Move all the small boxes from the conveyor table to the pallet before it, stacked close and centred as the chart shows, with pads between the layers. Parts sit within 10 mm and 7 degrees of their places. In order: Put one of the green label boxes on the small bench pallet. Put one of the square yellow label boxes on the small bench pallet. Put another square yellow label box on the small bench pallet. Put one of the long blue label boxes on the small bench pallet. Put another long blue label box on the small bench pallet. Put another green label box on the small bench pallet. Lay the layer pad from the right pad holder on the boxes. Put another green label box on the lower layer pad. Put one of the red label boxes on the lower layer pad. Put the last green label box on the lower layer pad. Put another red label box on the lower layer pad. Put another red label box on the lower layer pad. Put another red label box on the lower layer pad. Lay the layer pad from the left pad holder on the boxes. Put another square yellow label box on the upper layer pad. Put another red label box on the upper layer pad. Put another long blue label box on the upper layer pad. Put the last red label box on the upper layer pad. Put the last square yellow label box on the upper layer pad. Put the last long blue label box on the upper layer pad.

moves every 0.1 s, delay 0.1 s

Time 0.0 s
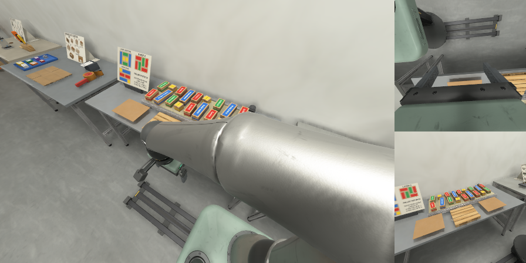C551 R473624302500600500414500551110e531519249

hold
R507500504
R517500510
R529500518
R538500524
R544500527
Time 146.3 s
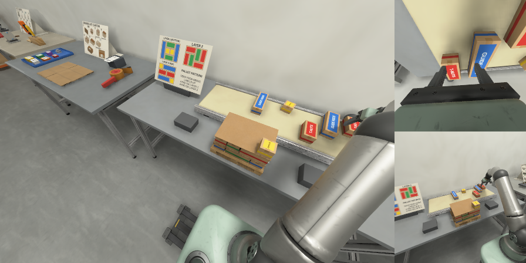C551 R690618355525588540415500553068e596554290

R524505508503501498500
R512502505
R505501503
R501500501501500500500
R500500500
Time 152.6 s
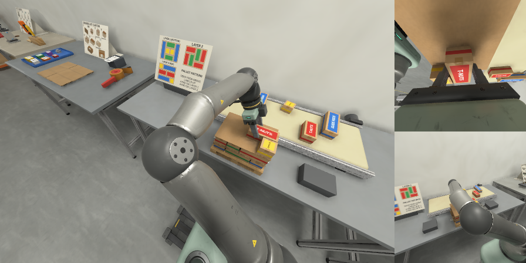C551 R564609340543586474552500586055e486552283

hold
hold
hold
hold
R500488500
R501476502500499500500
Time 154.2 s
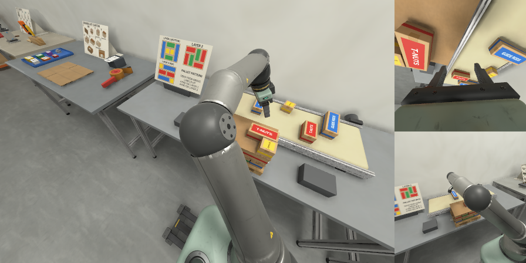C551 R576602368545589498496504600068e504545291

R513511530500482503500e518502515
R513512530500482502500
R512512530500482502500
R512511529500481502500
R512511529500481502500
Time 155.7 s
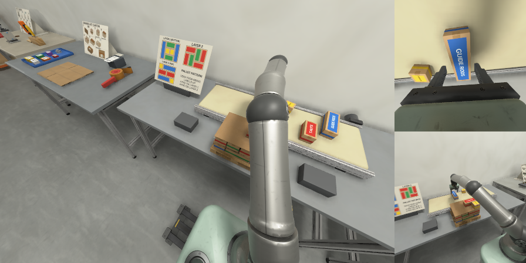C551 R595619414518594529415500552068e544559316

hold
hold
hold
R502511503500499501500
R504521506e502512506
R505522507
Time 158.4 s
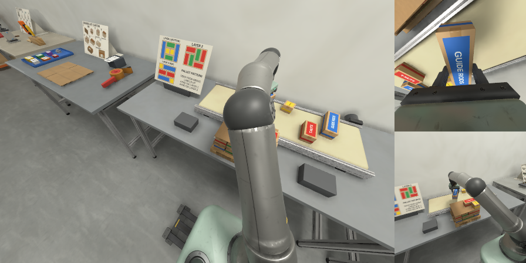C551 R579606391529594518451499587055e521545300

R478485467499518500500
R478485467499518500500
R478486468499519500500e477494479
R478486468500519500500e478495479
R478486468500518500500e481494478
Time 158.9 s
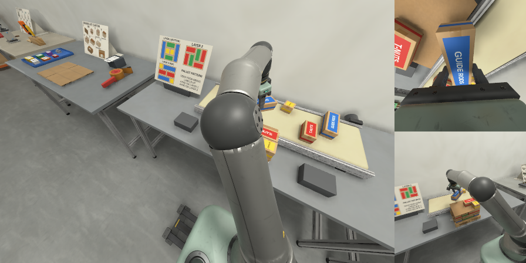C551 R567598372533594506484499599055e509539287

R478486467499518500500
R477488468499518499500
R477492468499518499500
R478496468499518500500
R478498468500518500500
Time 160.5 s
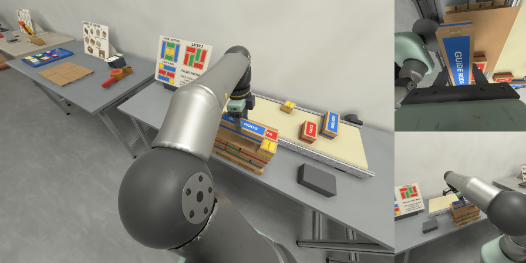C551 R542595336529594483551500586055e489539263

R499525500
R499527500
R500522500
R500514500
R499506500500500500500
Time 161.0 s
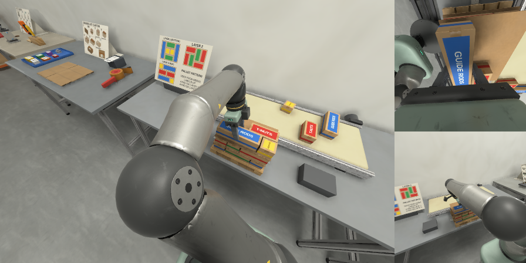C551 R542608336529594483551500586055e487542265

R500501500499500500510
R500500500500500500509
hold
hold
hold
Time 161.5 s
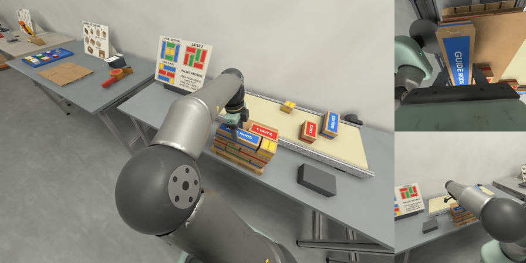C551 R541609337530594483551500586057e486542265

hold
hold
hold
R500488500
R502476500500499500500
R513473503499495501500
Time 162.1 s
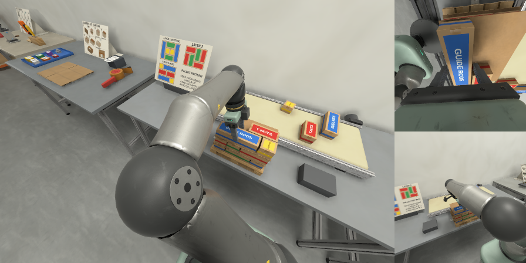C551 R542604337530594483551500586064e488540264

R525478506499490503500
R535488508499486504500
R539498509499483504504
R540502510499482504500
R540501509499482504500
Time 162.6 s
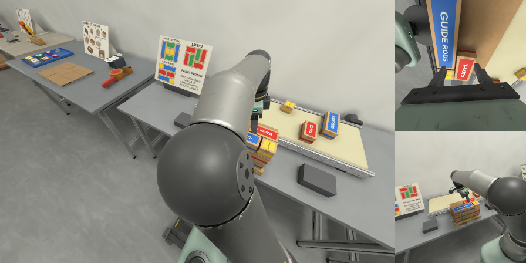C551 R560598341527596488525505597068e503532268

R540501509499482504500
R540502509499483504500
R540503509500483504500
R540504510500482504500
R540506509499482504500
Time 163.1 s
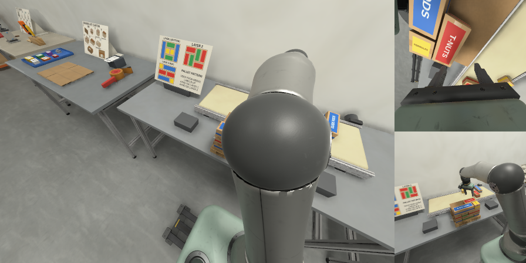C551 R583600346522598495490507599068e520528275

R540510509499483504500
R540513509499483505500
R539514509499482505500e525510524
R539515509500482504500
R539515509500483504500
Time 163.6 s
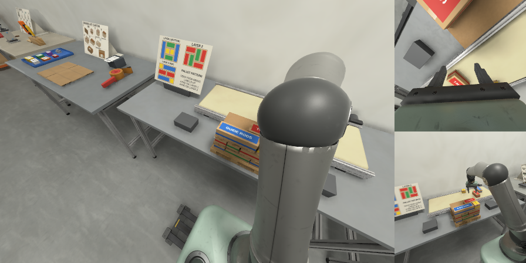C551 R605606351514599499457507590068e536532287

R541515509499483504500
R540515509499482504500
R539515508500482504500
R539515508500483504500
R539515508499483504500
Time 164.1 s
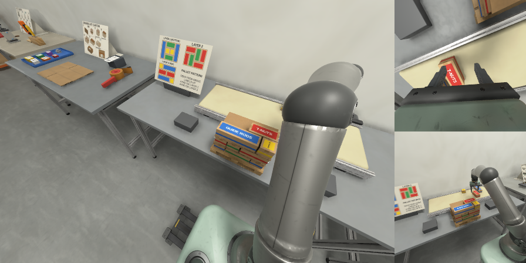C551 R628615356505600500429503570068e555542299

R537514508499484504500
R528511506500488503500
R518507503500492502500
R509503501500496500500
hold
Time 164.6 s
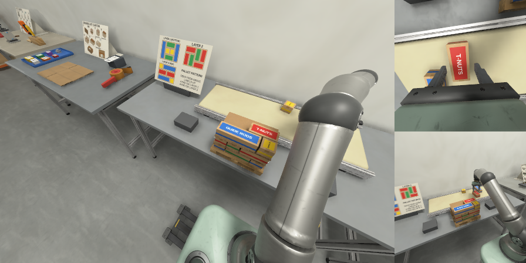C551 R641620358500600500416500554068e570550304

R500500501
R500500500500500500500
R500500500
hold
R500502500
R500510500
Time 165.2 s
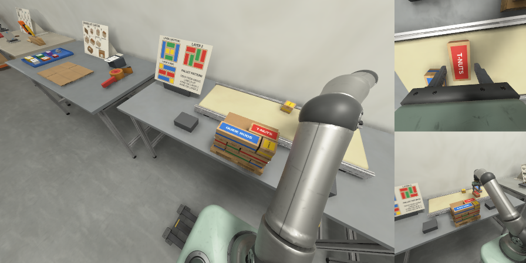C551 R641620358501600500416501554068e570550304

R500519500501499501500e499505505
R500521500
R500518500500500500500
R500511500
hold
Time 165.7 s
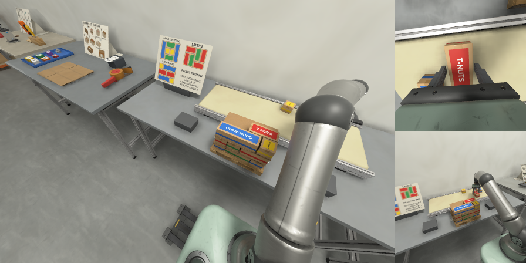C551 R641630358500600500415500553068e570553306

hold
R500500500500500500478
hold
R500500500
hold
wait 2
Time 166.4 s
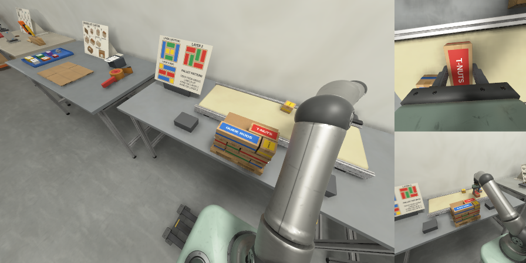C551 R641630358500600500415500553055e570553306

R499489500
R496477500500502500500
R485470499500507500500
R473470499500513500500
R465474499500516500500
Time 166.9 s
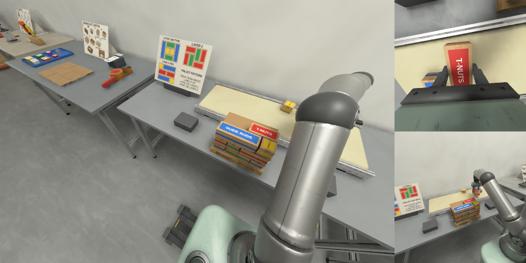C551 R635618358500600501422500562055e564547303

R462480499500517500500
R462483499500517500500
R461482499499517500500e471487490
R462482499499518501500e472489490
R461483500500518501500
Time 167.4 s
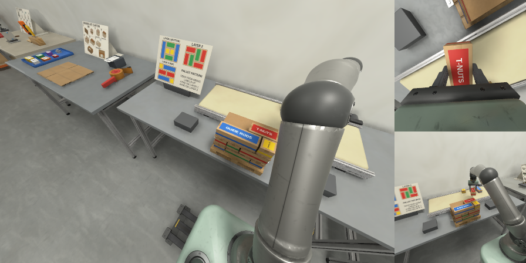C551 R613608358500600500447500585055e548538296

R462483499500517500500
R461483499500517500500
R462483499500517500500
R462483499500517500500
R461484499500518501500
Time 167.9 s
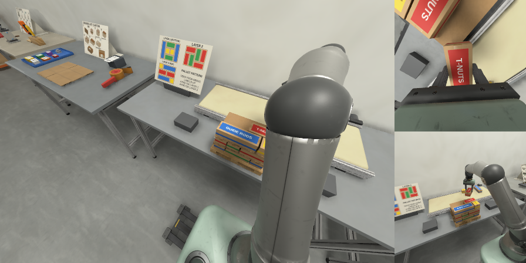C551 R592598357501600501479499598055e535532287

R461485499499518501500e479495487
R462490499499517500500e479497488
R461495499500517500500e481497487
R462497499500517500500
R462498499500517500500
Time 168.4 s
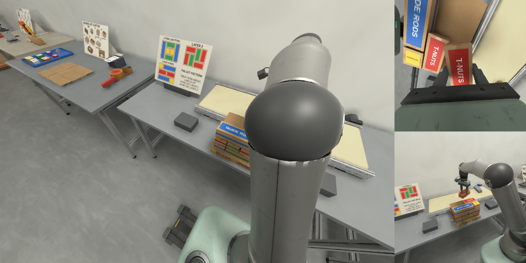C551 R570594357500600500513500599055e524530279

R462500499500518500500
R462500499500518500500
R462500499499517500500
R464500499500516500500
R473502500500512501500
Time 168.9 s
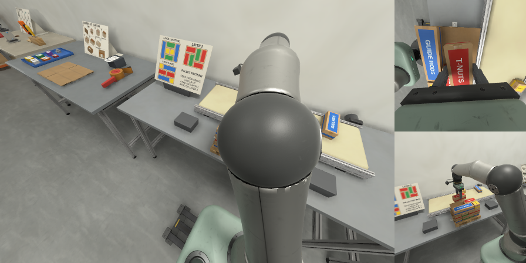C551 R549594356501600500545500589055e514530273

R483504499500508501500
R492504500500504500500
R497501500
hold
hold
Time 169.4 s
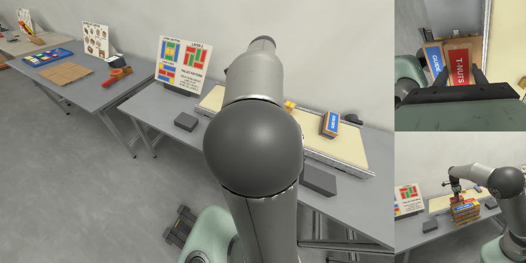C551 R544595356500600500552500586055e512530272

R500509500e495503502
R500519499
R499525500
R500527500
R500522500
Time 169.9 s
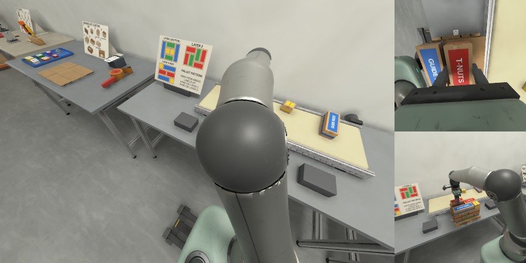C551 R544606356500600500551500586055e509532274

R500514500
R500506500
R500502500500500500510
R500500499500500500505
hold
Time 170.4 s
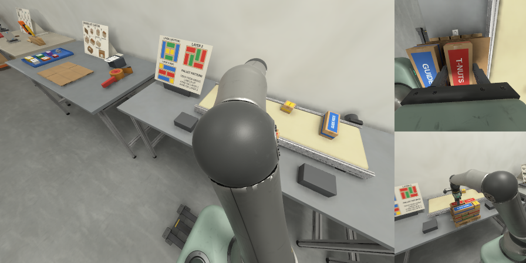C551 R544610356500600500551500586060e509533275

hold
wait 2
R500498500497500502500
R500497500494500504500
R500496501490500506500
R500495501487500508500
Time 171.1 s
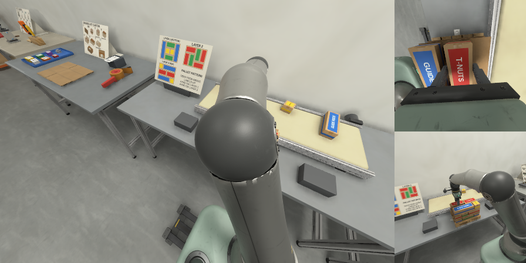C551 R544609356496600493551508585060e511535280

R501495501487500508500
R500495500488500507500
R498497497492500505500
R496499494
R495499492499500501500
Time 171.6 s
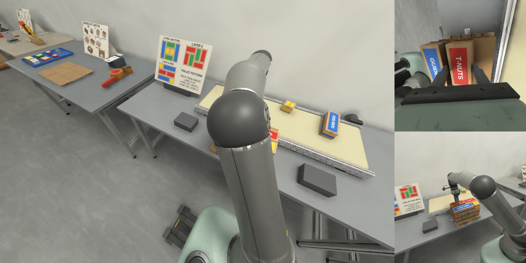C551 R543606355484595474549530582060e514539289

R496500494
R498500496
hold
hold
hold
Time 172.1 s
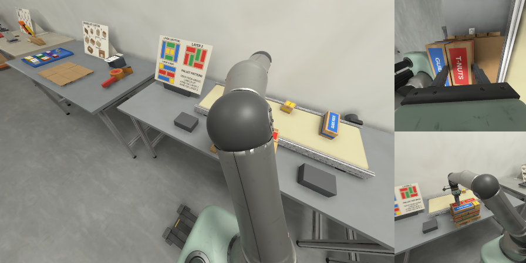C551 R542606353484595473549531582060e514538287

R501489502
R503479504500499500500
R512477507502495498500e505500504
R522482511503491497500e506503508
R531495515504487496500
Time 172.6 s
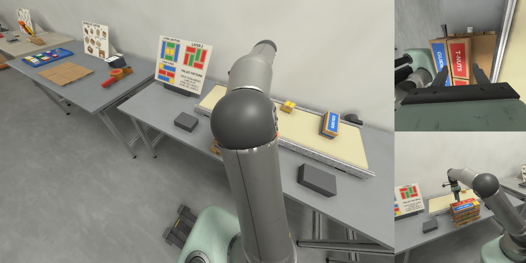C551 R548597356488596475543528586060e517538289

R536507519504485496508
R537512520504484495500
R538512520505484495500
R538511520505484495500
R537510520505484495500
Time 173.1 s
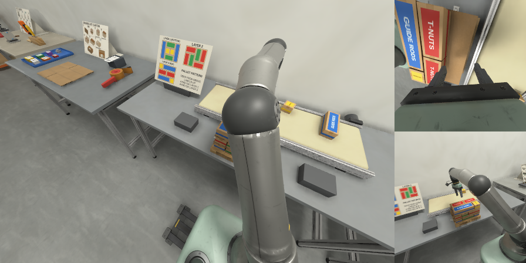C551 R568602367503598482517518597068e523543298

R537510520505483495500
R537510520506483495500e511509512
R538510521506484495500e512509512
R537509521505484495500
R537509521505484495500
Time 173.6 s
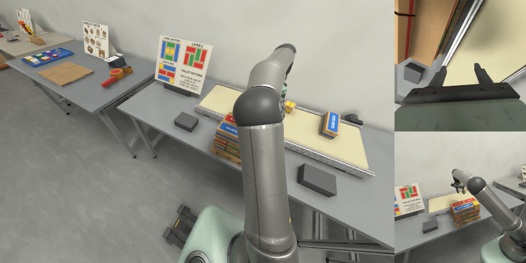C551 R589608379517598494486508599068e532548305

R536509521505484494500
R537509521505484495500
R537510521506484495500
R537509521506484495500
R535509521505484495500
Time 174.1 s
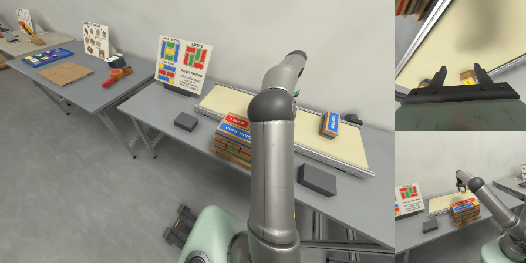C551 R610613390525596510457502590068e543552311

R536509522505484495500
R536508521506484495500
R535509520506484495500
R532508519505485495500
R524506515504489497500
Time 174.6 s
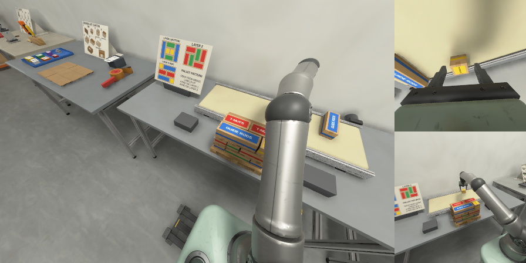C551 R630618401529592527432500573068e558559314

R515504510503493498500e512509504
R507502506502496499500
hold
R501499500
hold
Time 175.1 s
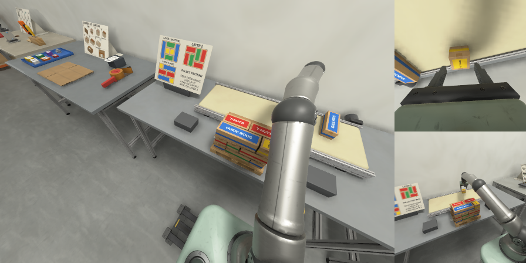C551 R634619404528591531427499568068e562561315

hold
hold
R501506502500500499500
R503513503
R505517505
R506517505
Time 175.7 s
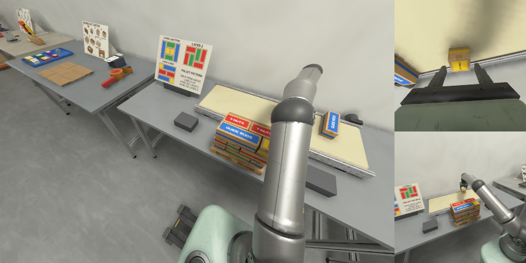C551 R636624406529590531427500568068e563564316

R505514505
R504511504
hold
R500502500
R500500500499500500478
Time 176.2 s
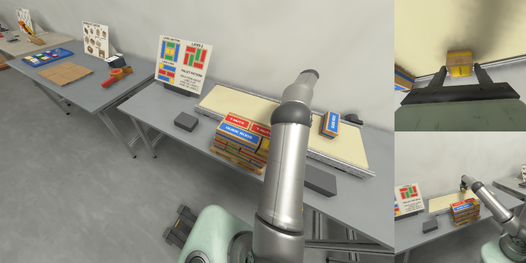C551 R637628407529590531427500568068e565567318

hold
hold
hold
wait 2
R499490499
R495479498
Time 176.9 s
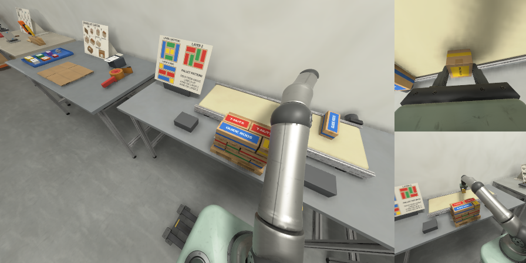C551 R637628407529591530427500568054e565567318

R483473494501499500500
R470474489500498500500
R460478484500497500500
R456485482500497500500
R455487482500497500500e463471479
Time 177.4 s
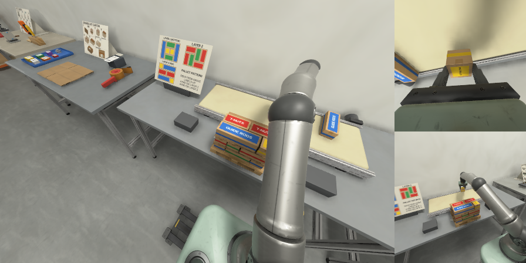C551 R623615402528590533424500565054e551551309

R455488482499497500500e466475478
R455488482499497500500
R455487482
R455488482499498500500
R455488482499497500500
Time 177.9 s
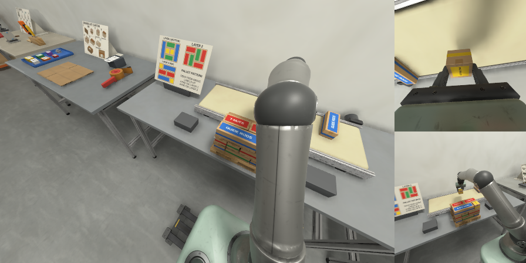C551 R597608392527590534421500561054e534537294

R455488482500497500500
R455488483500497500500
R455488483500497500500
R455488482499497501500
R455487482499497501500e488489471
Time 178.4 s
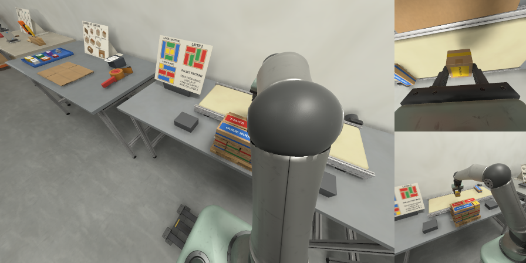C551 R572602382524590536418500557054e525528277

R455488483500497500500
R455488483500497500500
R460488484500498500500
R469492488499498500500
R479495492
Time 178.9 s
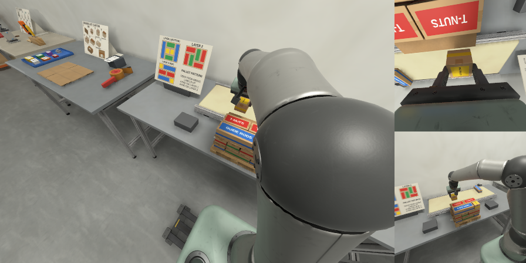C551 R548595373522590537415500552054e523524263

R490498496
hold
hold
hold
R499509500
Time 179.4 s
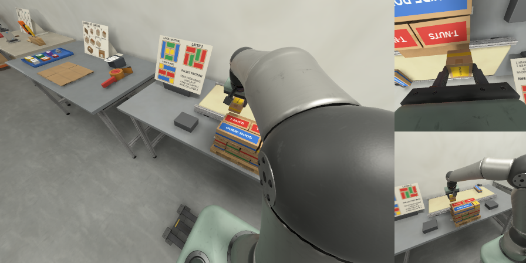C551 R544594371522591536414500552054e523523261

R499519500
R500525501501500500500
R501527500
R500522500
R499514500
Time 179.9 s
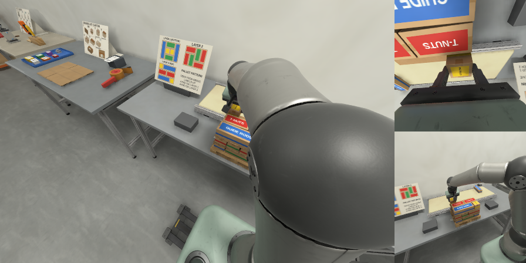C551 R544606371522590537414500552054e520525264

R500507499
R500502500500500500510
hold
hold
hold
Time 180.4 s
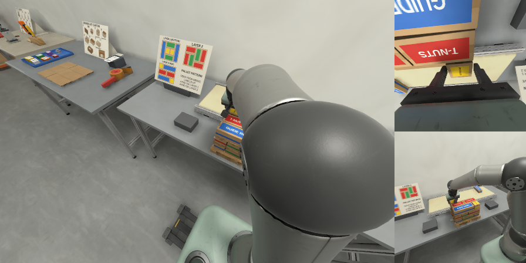C551 R544609371522590537414500551064e520525265

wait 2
R500487500
R503475500
R517473499
R533478500499500501500
R545490500499501501500e511499506
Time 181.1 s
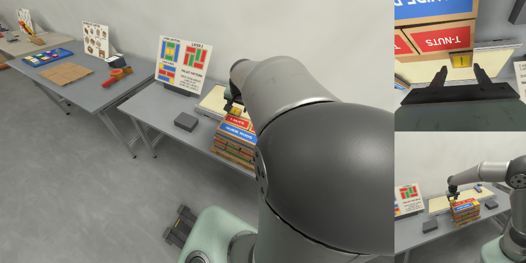C551 R549599371522590537414500551064e525523263

R551502500499501500504
R552508499499501500500
R554509499499502501500
R552510499
R553510499499501500500
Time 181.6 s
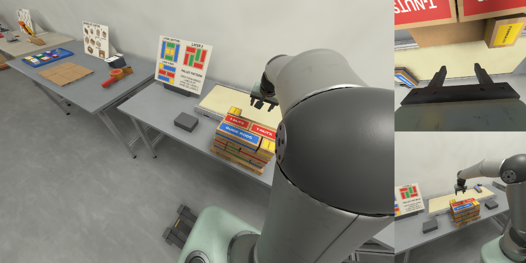C551 R578601370521592534416500554068e532525271

R553509499
R552510500500501501500
R552509499499502501500e517511524
R553510499e519513525
R552510500500501500500e523513524
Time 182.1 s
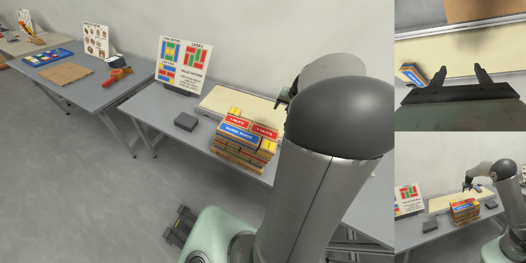C551 R607606370521592532417500556068e542530284

R553509499500502500500
R552510499499502501500
R553510499
R553510499499501500500
R552510499
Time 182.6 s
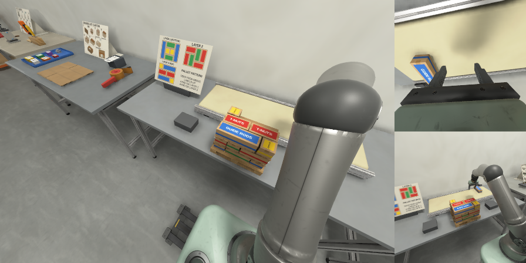C551 R637612369520593530418499558068e559540296

R553510499500501500500
R553510499500501500500
R551510500500501501500e540531513
R549509499499502501500
R538507499
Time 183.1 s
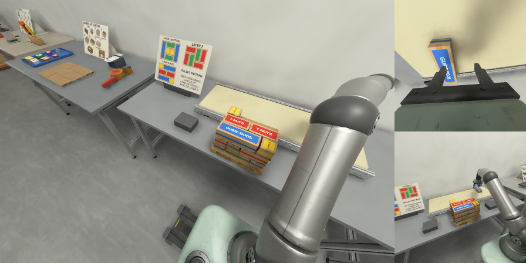C551 R666618369520594528419499559068e582556303

R525505500
R512502500
R504501500
hold
hold
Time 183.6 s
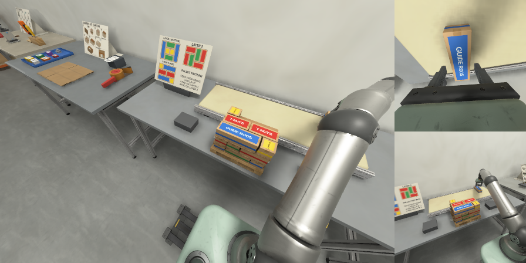C551 R676619369520594527420499560068e588561303

hold
hold
R502510503
R504520506500501499500
R505523507
R503518505
